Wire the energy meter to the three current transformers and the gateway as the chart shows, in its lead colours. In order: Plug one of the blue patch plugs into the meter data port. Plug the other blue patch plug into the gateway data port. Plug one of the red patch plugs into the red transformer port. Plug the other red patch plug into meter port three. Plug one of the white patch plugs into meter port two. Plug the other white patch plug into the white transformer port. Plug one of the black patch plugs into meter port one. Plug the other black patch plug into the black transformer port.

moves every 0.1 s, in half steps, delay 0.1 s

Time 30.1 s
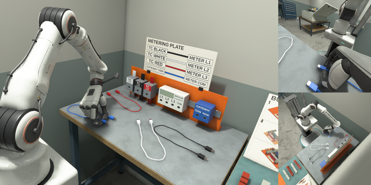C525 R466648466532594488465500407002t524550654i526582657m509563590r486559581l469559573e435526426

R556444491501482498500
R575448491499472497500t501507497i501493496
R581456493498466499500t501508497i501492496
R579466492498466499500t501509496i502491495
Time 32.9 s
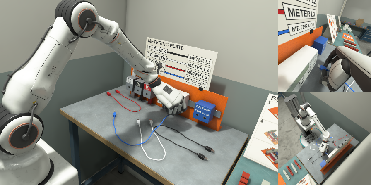C525 R557632477522593529582499442002t524550654i526582657m509564589r486561579l469559572e456519406

Rl501500500
R498500499
R497500501
hold
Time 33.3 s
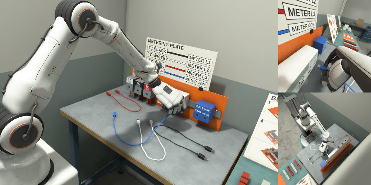C525 R557632477522593530582499442002t524550654i526582657m509565588r486561579l469559572e456519407

hold
hold
R508496503502504501500
R513496509502506501500
R512498510
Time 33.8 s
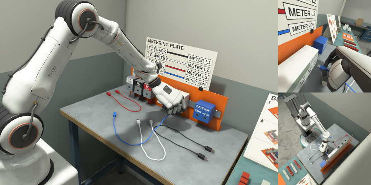C525 R557632478522593530581499441002t524550654i526582657m509565588r486561579l469559572e457520407

R509498508500502500500m500499501
R508496505
R507498504
R503500502
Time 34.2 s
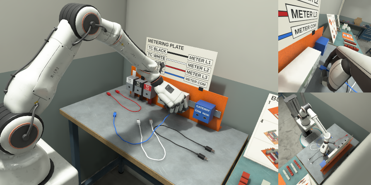C525 R560631480522593529580500439002t524550654i526582657m509564589r486561579l469559572e459522409

R501502498
R501500498
hold
hold
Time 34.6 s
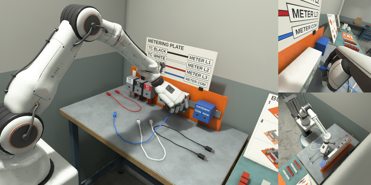C525 R560632480522593529580500439002t524550654i526582657m509564589r486561579l469559572e459522410

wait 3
R500498500t502506498i501493497
R500496500
R502496501
R504496505t503508497i502492496
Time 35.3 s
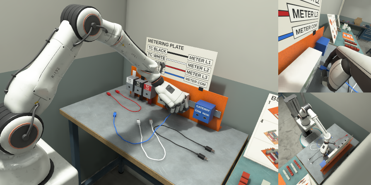C525 R560632481523593529580500439002t524550654i526582657m509564589r486561579l469559572e459522410

R507498507t503510496i502490495
R506498509t503511495i502489494
R506500506t503513494i502487493
R502498504t504514494i503486493
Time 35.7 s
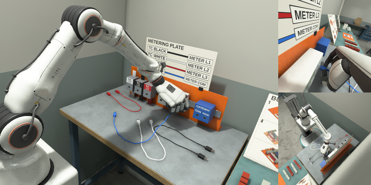C525 R561632482522593529580500439001t524550654i526582657m509564589r486561579l469559572e460523410

Rt504515493i503485492
hold
Rt504515494
Rt503511495i502489494
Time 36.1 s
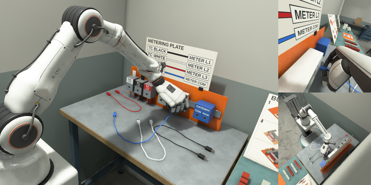C525 R562632482523593529580500439001t523550654i526582657m509564589r486561579l469559572e460523410

R499498497t501504498i501496498
R497498493500502500500t500499500i501500500
R495498492499506502500t500498500i500501500
R493500493499510502500t500498500i500502500
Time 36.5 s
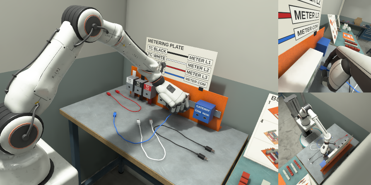C525 R561632481523593530579500439002t523549654i526582657m509564589r486561579l469559572e459523410

R487500487500514500500t500498500i499502500
R483502482500518500500
R484500485500518500500i500502500m500500501r500500501l500500501
R487502487500518500500t501500500m500499507r500499502l500499502
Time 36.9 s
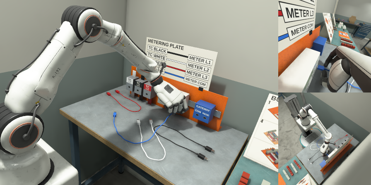C525 R559632479525593527573500431006t523547654i525585657m509564589r486561579l469559572e459523411

R494500491m500497510r500497509l501497507
R498500496m500498511r500498506l502496507
Ri499500500m500500508r500498509l501498508
Rm500501506r500499507l501499505
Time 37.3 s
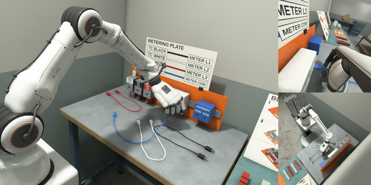C525 R558633477527593525567500426005t524547654i526586657m509561599r486558586l469556578e458524412

Rt500503501i500497500m500501504r500499506l500500505
Rt500505501i501494500
R501498498
Rt500504500i500494500
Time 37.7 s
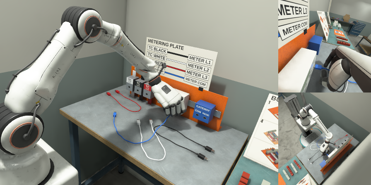C525 R558633477527593525567500426002t524549655i526584657m509562605r486557593l469555584e458524412

Rt500503500i500494500
Rt500503500i501494500
R500498500t500504500i501494499
R501498503t500505499i501494498
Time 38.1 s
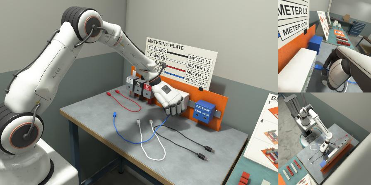C525 R558633477527593525567500426000t524553655i526577658m509562605r486557594l469555584e459524412

R503498507t500501499i500498499
R506498509t501505497i501493496m500500498r500500498l501500499
R508498513500502500500t502510495i502489494m500499495r500500496l501501496
R510498514t503513494i503486492r500500496
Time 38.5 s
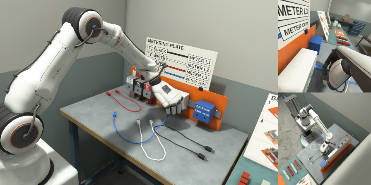C525 R558633478527593525567500426000t523554655i526576658m509562605r486557593l469555584e459525413

R511496517500502500500m500500495r500500496l501501496
R513494520500504500500m500500495r500500496l501501497
R515494524r500500496l501501497
Rm500500496r500501496l500501497
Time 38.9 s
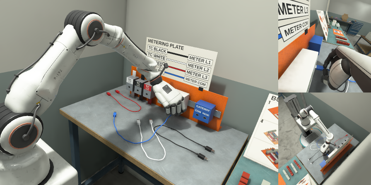C525 R559633478527593523564500423000t521556654i528576657m509562598r486557588l470557579e460527415

Rm500500496r500501496l500501497
R510492518501496498500
R504492512501494498500m500500496r499501496l500501497
R502492508500492500500
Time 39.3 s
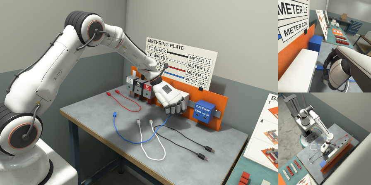C525 R559633478528593524563501423000t521556654i528577657m509562593r486558583l470558575e460527415

R501492506m500501497r499501497l500501497
R501494506500496500500
Rm500502499r500502499
hold
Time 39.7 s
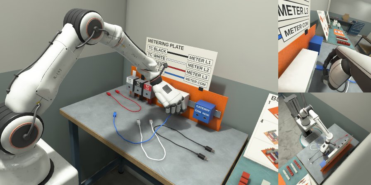C525 R559633478527593525566501425000t522556654i528576658m509562590r486559580l469559572e460525413

hold
R498494506
R495492504
R495492504
R497492505
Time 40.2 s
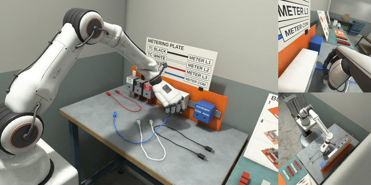C525 R558633478527593525566501425000t522556654i528576658m509564589r486560580l469559572e459525413

R502494508
R507494512500500500500
R511494517501502498500
R511494519501502498500
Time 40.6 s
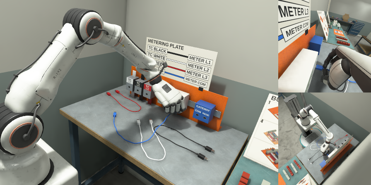C525 R558632479527593524565501424000t522556654i528576658m509564589r486560580l469559572e459526414

R512494522500502500500
R512494522500502500500
R514494523
hold
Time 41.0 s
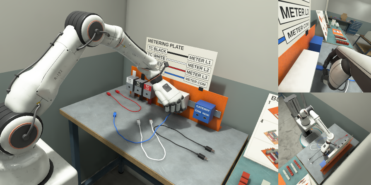C525 R559632480528593523562501422000t522556654i528576657m509564589r486560580l469559572e460528415

R513494520
R511492519
R513492520
R514494519
hold
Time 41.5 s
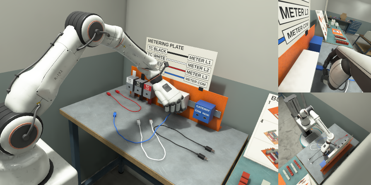C525 R559632480528593523562501422000t522556654i528576657m509564589r486560580l469559572e460528415

R513496520
hold
R510496521
R506494516501494498500
R503494509500492500500
R501494503500492500500
